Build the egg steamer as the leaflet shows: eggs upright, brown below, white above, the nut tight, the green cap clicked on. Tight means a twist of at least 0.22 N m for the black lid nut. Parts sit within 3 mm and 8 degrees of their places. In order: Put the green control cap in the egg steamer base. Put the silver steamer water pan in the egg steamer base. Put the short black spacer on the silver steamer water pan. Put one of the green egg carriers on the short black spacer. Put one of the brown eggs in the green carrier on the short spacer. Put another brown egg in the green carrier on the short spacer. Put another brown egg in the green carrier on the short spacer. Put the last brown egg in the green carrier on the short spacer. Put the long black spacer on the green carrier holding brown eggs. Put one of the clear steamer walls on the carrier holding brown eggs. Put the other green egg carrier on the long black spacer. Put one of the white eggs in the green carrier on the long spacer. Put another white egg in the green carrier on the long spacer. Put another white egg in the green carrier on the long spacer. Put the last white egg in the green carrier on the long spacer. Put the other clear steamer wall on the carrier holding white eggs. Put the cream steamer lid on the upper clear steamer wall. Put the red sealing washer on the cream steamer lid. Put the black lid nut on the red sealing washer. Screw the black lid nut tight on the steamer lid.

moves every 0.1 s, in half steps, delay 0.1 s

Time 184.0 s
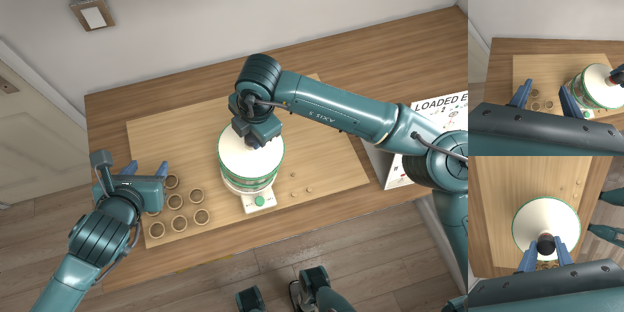C569 R508644317500600500552500415033e576596286 L454633299501569573600501497054e418610193

R497500501500596500500
R497500501500560500500
R497500501500524500500
hold
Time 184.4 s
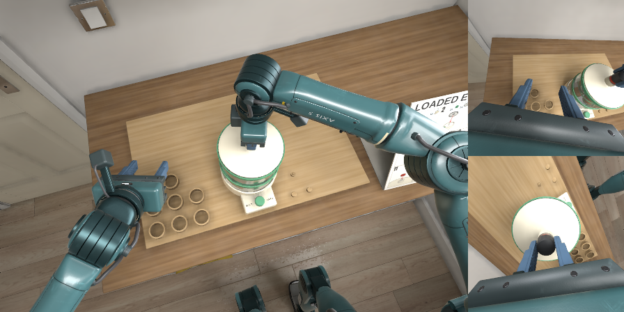C569 R508644317501600500492500400033e575594285 L454633299501569573600501497054e418610193

hold
R497500501500498500514
R497500501500498500510
hold
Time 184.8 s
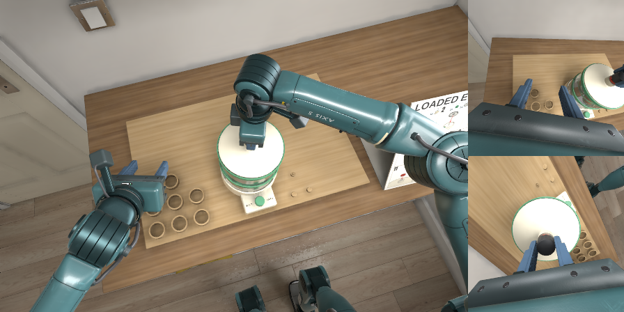C569 R508644317501600500489500401036e575594285 L454633299501569573600501497054e418610193

hold
R500500500500492500500
R500500500500454500500
R500500500500412500500
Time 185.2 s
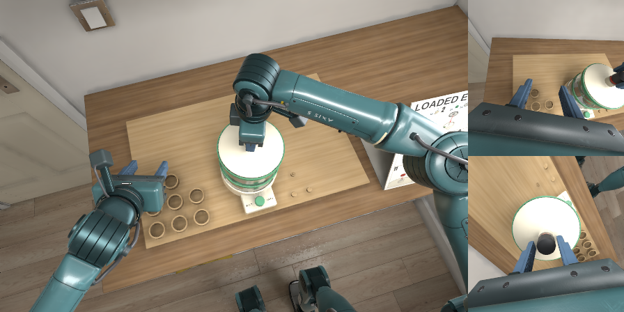C569 R508644317501600500495500400043e575595285 L454633299501569573600501497054e418610193

R501500498500392500500
R500500500500388500500
R500500500500386500500
R502502501500386500500
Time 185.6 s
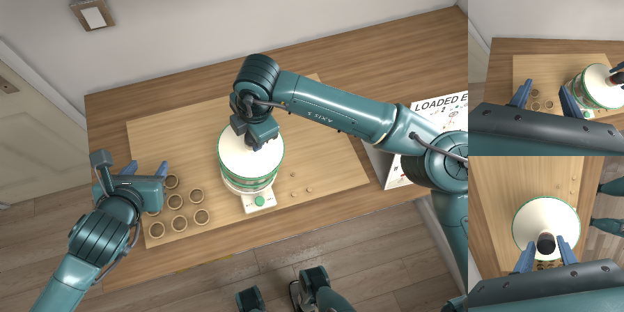C569 R508644317501600500559499419043e575596286 L454633299501569573600501497054e418610193

R502500501500388500500
R500500500500388500500
R498500499500386500500
R500500500500386500500
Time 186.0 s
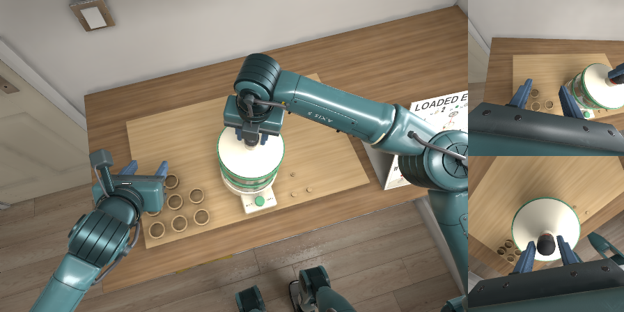C569 R508644317501600500599499488043e575598287 L454633299501569573600501497054e418610193

R500500500500386500500
R502500501500386500500
R500500500500386500500
R500500500500388500500
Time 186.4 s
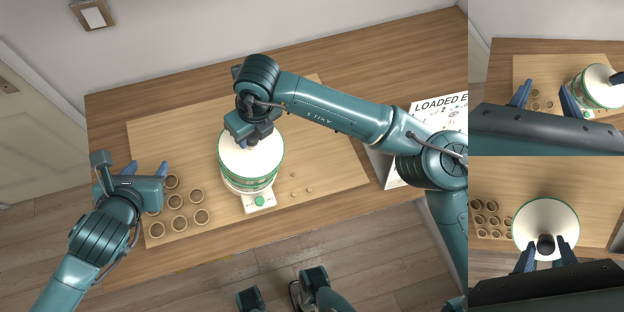C569 R508644317501600500576499565043e575600287 L454633299501569573600501497054e418610193

R500500500498388499500
R500500500498386499500
R500500500499386502500
R500500500499388502500
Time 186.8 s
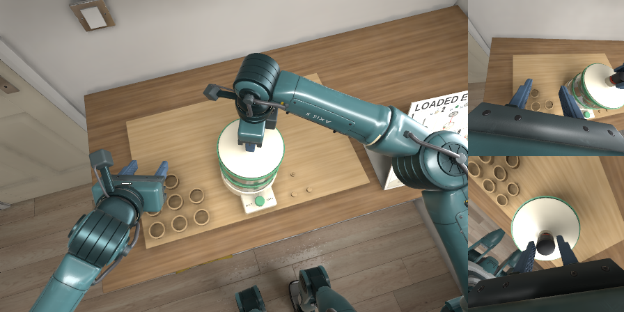C569 R508644317501600499504501600043e575601288 L454633299501569573600501497054e418610193

R500500500500388500500
R500500500500386500500
R500502500500386500500
R500500500500386500500
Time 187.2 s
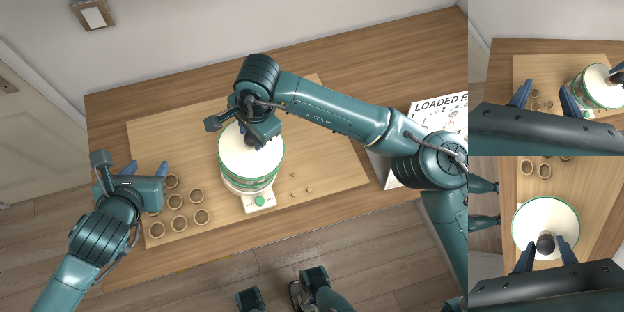C569 R508644317501600500429501571043e575602288 L454633299501569573600501497054e418610193

R500500500500386500500
R500500500500388500500
R500500500500388500500
R500500500499386502500
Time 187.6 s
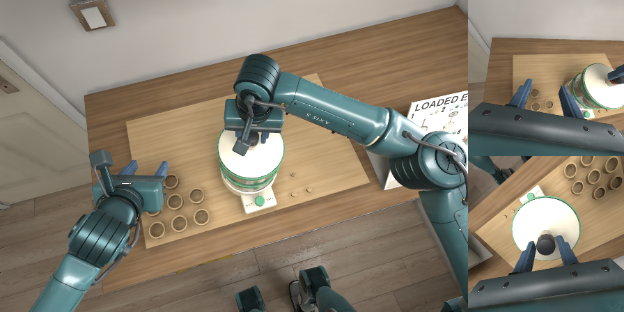C569 R508644317501600500400501496043e575603288 L454633299501569573600501497054e418610193

R500500500499386502500
R500500500500394500500
R500500500501432498500
hold
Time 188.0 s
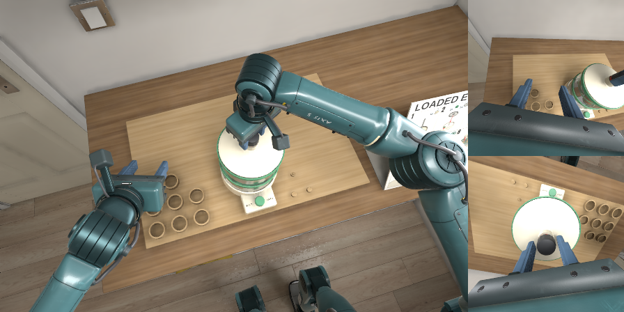C569 R508644317500600500434500425043e575604289 L454633299501569573600501497054e418610193

hold
hold
R500500500500500500460
R500500500500500500460
R500500500500500500460
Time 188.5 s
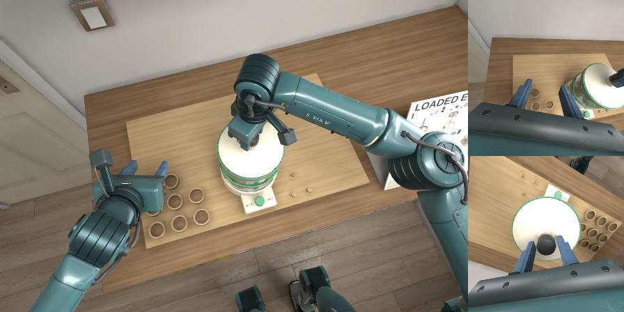C569 R508644317501600500442500418042e575604289 L454633299501569573600501497054e418610193

R502500501500500500466
hold
hold
R500500500500526500500
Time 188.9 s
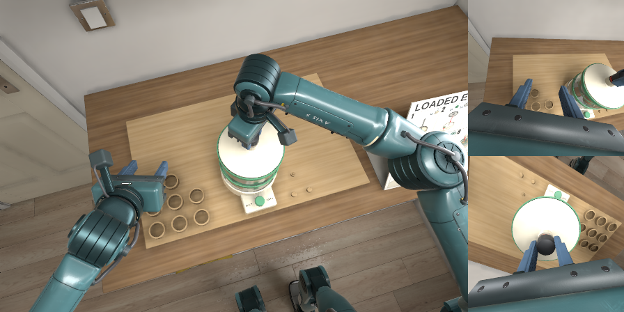C569 R508644317501600500443500418033e575604289 L454633299501569573600501497054e418610193

R500500500500568500500
R500500500500600500500
R500500500500612500500
R500500500500614500500
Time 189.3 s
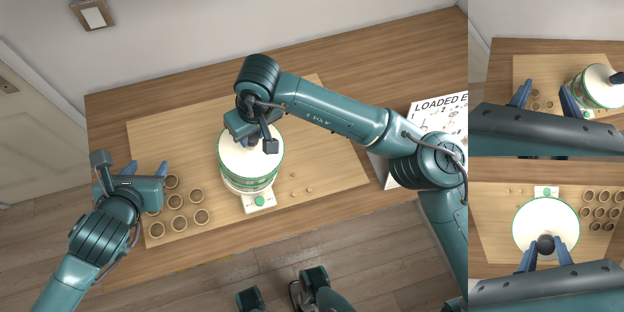C569 R508644317501600500406501467033e575604288 L454633299501569573600501497054e418610193

R500500500500614500500e501490498
R500500500500614500500
R500500500500612500500
R500500500500612500500
